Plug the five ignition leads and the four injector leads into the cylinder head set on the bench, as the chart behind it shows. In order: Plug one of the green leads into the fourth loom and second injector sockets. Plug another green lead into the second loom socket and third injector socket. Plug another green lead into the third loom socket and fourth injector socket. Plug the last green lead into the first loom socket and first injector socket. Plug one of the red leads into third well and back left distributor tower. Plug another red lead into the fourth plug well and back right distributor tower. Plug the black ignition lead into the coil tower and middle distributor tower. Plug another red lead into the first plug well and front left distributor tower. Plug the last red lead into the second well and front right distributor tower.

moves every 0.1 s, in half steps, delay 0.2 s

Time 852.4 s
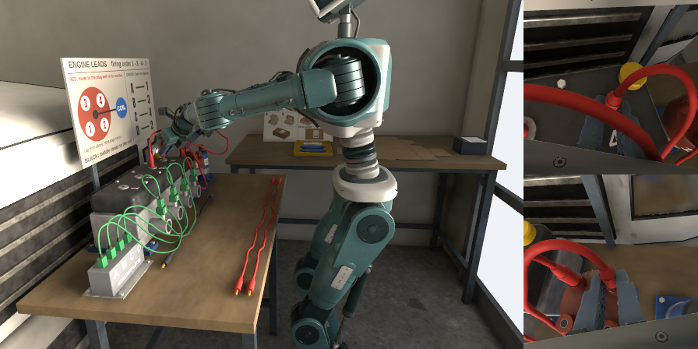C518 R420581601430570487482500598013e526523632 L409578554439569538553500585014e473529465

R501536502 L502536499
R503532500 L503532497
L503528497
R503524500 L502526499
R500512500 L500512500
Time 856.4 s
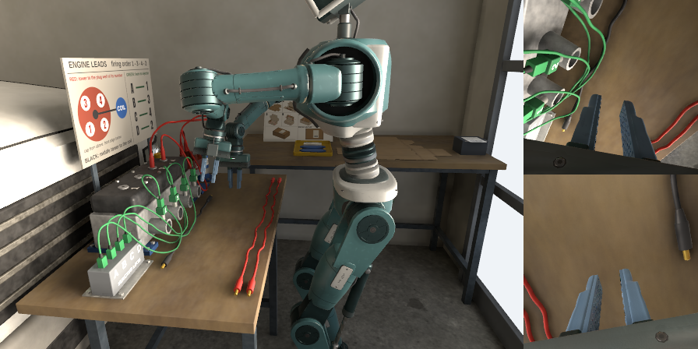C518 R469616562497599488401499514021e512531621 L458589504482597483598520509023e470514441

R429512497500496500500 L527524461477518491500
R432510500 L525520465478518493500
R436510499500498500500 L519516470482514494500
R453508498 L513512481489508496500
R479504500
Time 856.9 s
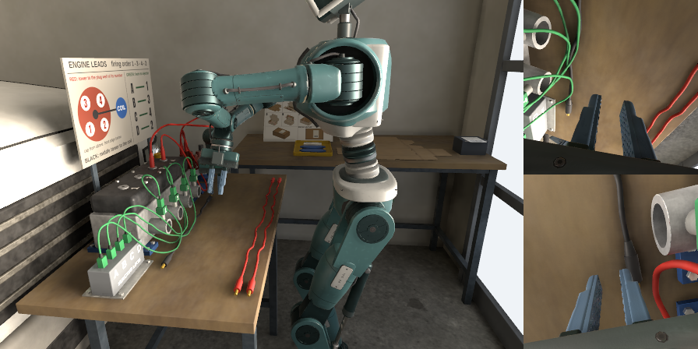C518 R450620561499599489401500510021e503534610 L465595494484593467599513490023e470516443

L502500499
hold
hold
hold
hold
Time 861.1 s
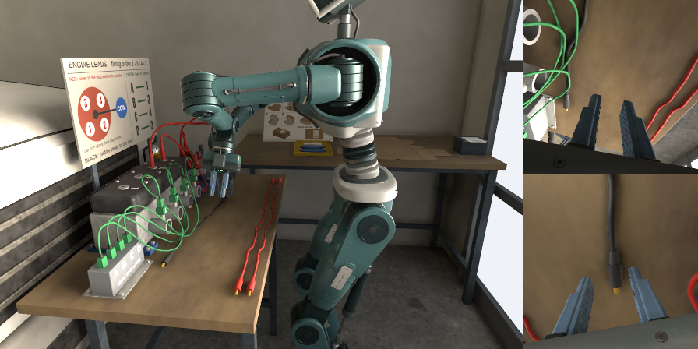C518 R463619558502598522401500510039e496532601 L466596493485592465599512488023e470516443

R503498495530498498500
R502498496531500497500
R503498495531500497500
R503496495530500495500
R503496495524500498500
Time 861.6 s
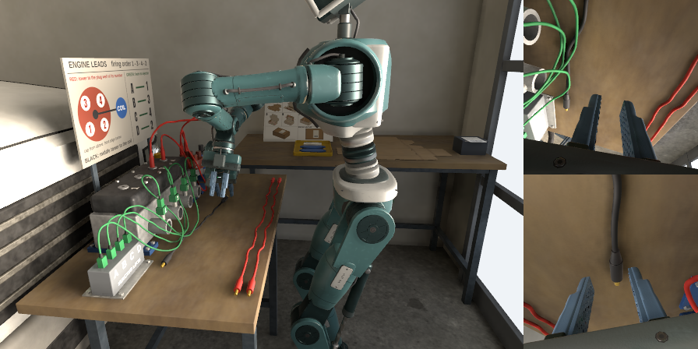C518 R464619556505587548401500510039e490534586 L466596493485592465599512488023e470516443

R502498496514500498500
R500500500506500500500
hold
hold
hold
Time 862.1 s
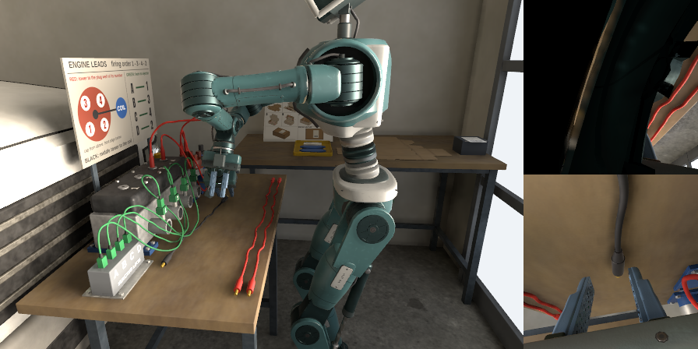C518 R464618556506579561401500510039e489536579 L466596493485592465599512488023e470516443

R503500497502508499524
R506502495504516499500
R508504493504520499500
R509506495504518499500
R504504499504510499500
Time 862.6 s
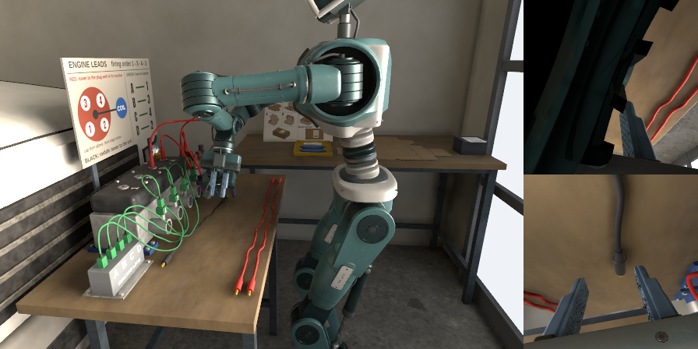C518 R465619555512578562402500520061e489538577 L466596493485592465599512488023e470516443

hold
hold
hold
R501506504e498496501
R503512510
R505516515
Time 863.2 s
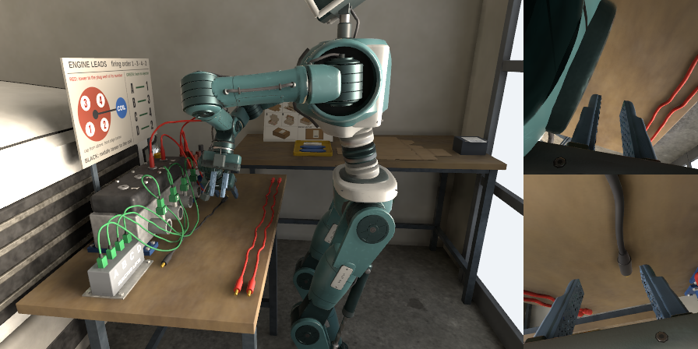C518 R466619555516576563403500524063e489539575 L466596493485592465599512488023e470516443

R504520517
R504520517
R505518515
R502510509
R500504503
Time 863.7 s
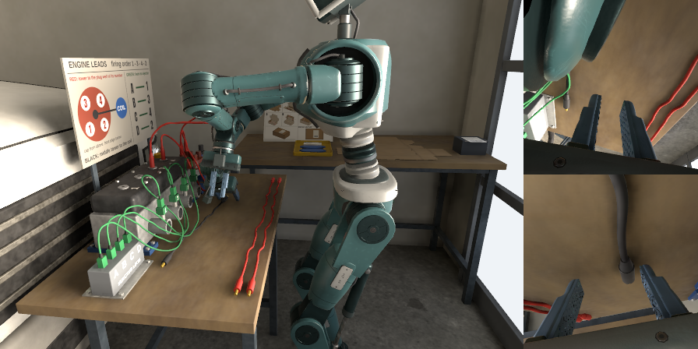C518 R467624559516576563403500524063e490541577 L466596493485592465599512488023e470516443

hold
R500500500498500501460
R500500500498500501460
R500500500500500500460
hold
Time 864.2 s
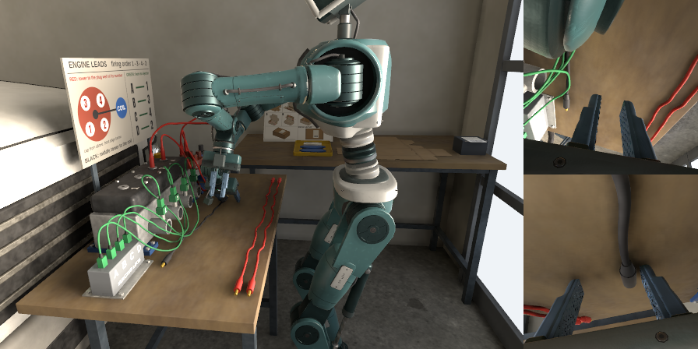C518 R467625560515577562403500524063e490541578 L466596493485592465599512488023e470516443

R500500500
hold
R500500500500500500460
R500500500500500500460
R500500500500500500462
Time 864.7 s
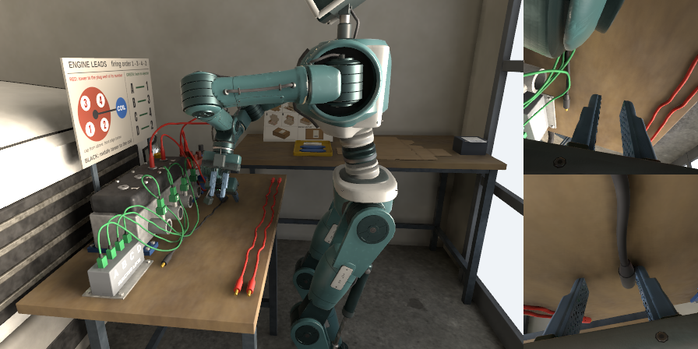C518 R467625560515577562403500524043e490541578 L466596493485592465599512488023e470516443

hold
hold
hold
hold
hold
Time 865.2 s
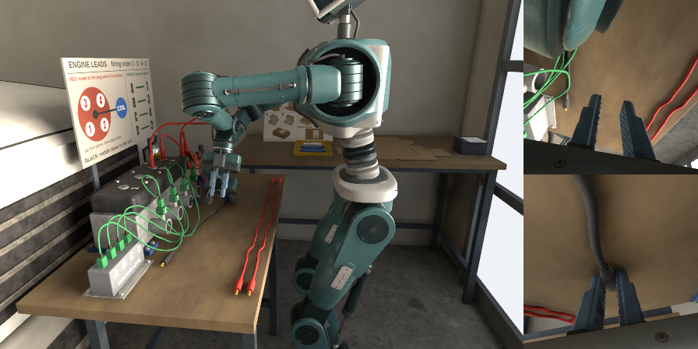C518 R467625560515577562403500524013e490541578 L466596493485592465599512488023e470516443

R508478506500502500500
R521458516
R546458535500506500500
R567472553500508500500e516476574
R572482565502508499500e522476578
R567486569502508499500
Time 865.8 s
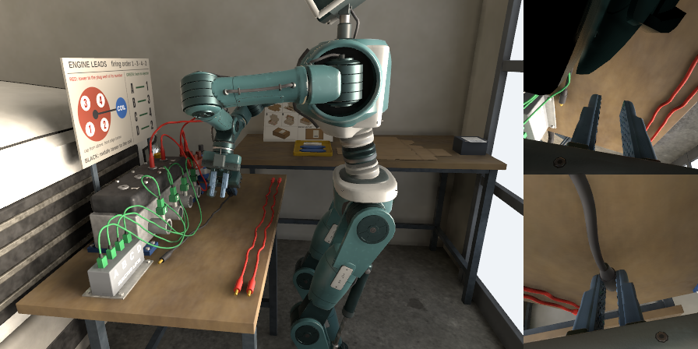C518 R474618565517577562404500527013e492535590 L466596493485592465599512488023e470516443

R557490575502506499500
R544494579500504500500
R535498581
R528500582502502499500
R523500583502502499500e540478553
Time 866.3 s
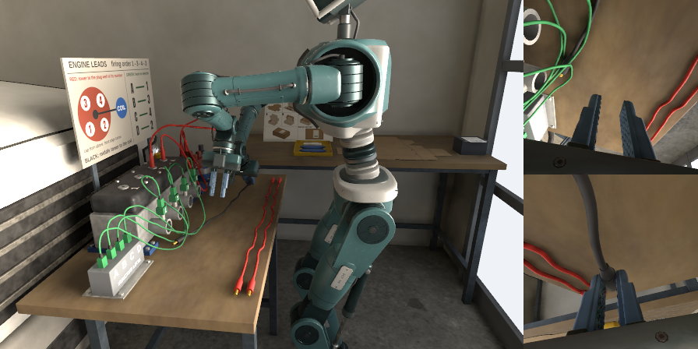C518 R489615584520577561405500531013e501530610 L466596493485592465599512488023e470516443

R522500581e541474551
R522498581
R523500583e558488553
R523500583500502500500e567498551
R525500581 L500502500499500498540
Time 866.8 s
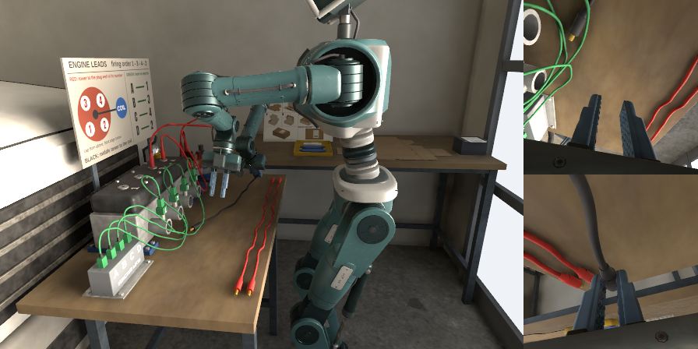C518 R496615606521577561405500532013e514525624 L466596493485592465599512488023e470516443

R520500572 L500506506497502500540
R515500558e550498528 L497510515497504500540
R509500535e534508515 L497514524496504498532
Re512502505 L496518530495506497500
L495522534493508498500
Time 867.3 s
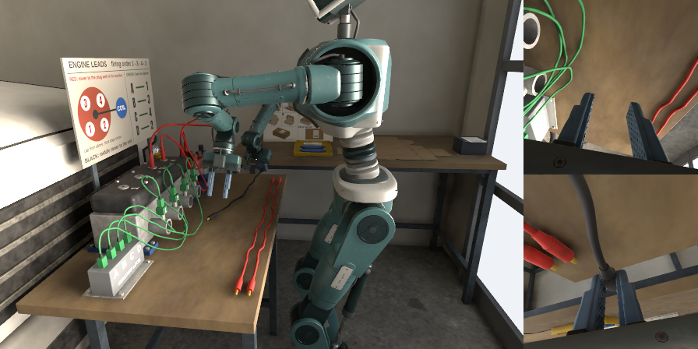C518 R501615624521577560406500533013e528525633 L465597495485592464598511486047e469518447

L494524536493508498500
L495524541493508498500
L494524542493508498500
L493524541493508498500
L494524539493508498500e513516555
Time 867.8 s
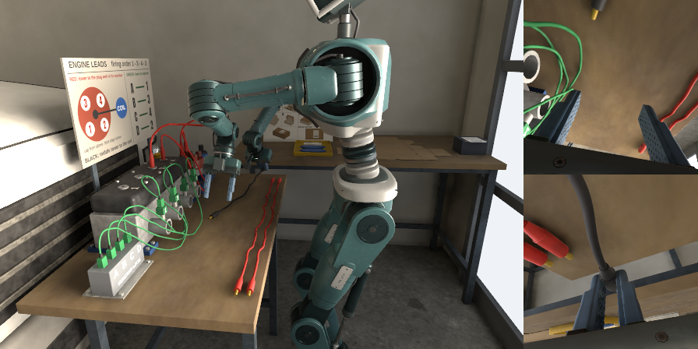C518 R501615625521577560406500533013e528524633 L464603505484590459598507479065e471523461

L495524541494508500500e516516555
L494524542493508498500e520520554
L493524541493508498500e523522554
L494524539493508498500
L494522536494508500500
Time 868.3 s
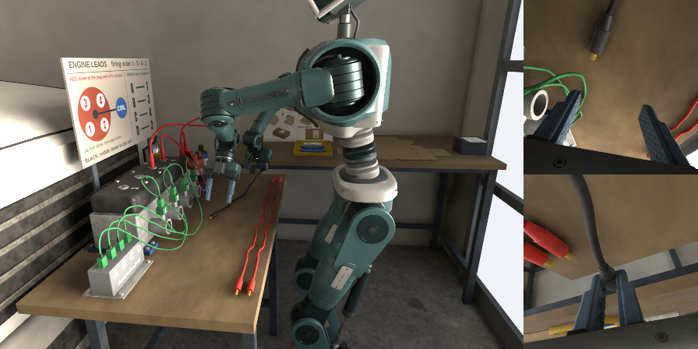C518 R501615625521577560406500533013e528524633 L462610516483587454596503472065e476529476

L496520532496506498500
L497516527497506500500
L497512518497504500500
L498506510
hold
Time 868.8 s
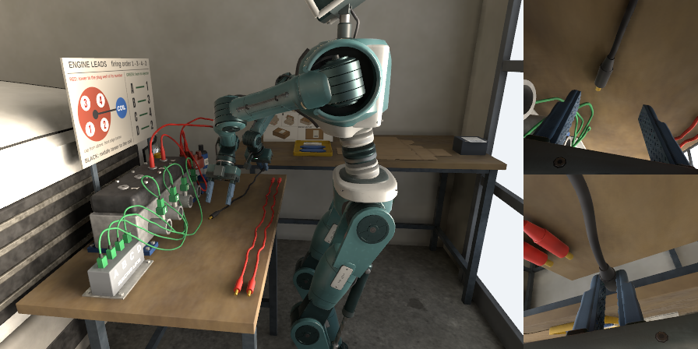C518 R501615625521577560406500533013e528524633 L461615524482585450594501466065e482534486

hold
hold
L503510497500506500500
L509520495500510500500
L515526493500512500500e501522489
L512524492502510499500e500524484
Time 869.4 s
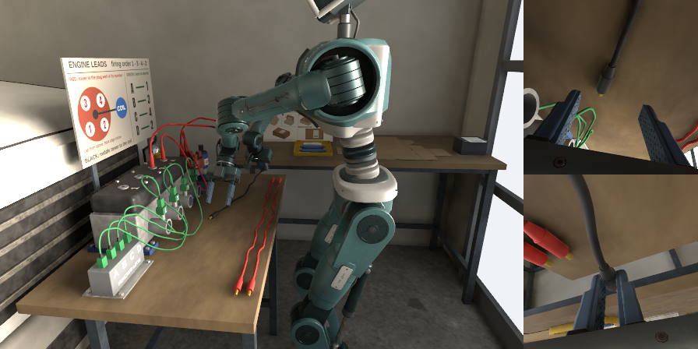C518 R501615625521577560406500533013e528524633 L461617524480585450593500463065e482535486

L505524490502506499500e501522486
L497522487500502500500e502520490
L495522488
L495518491
L498510494
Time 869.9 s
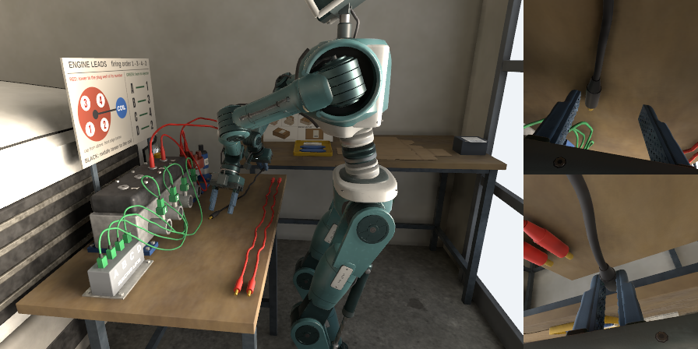C518 R501615625521577560406500533013e528524633 L463623522478585452591500458065e483541483

hold
hold
L500500500500500500460
L500500500500500500460
L500500500500500500460
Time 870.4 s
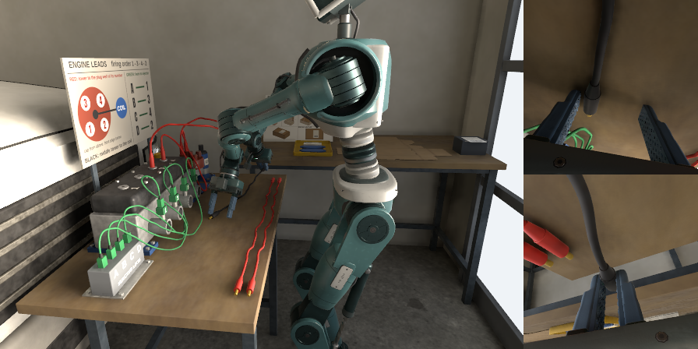C518 R501615625521577560406500533013e528524633 L462625521478585452591500458065e483541483

L500500500500500500460
L500500500500500500460
L500500500500500500466
hold
hold
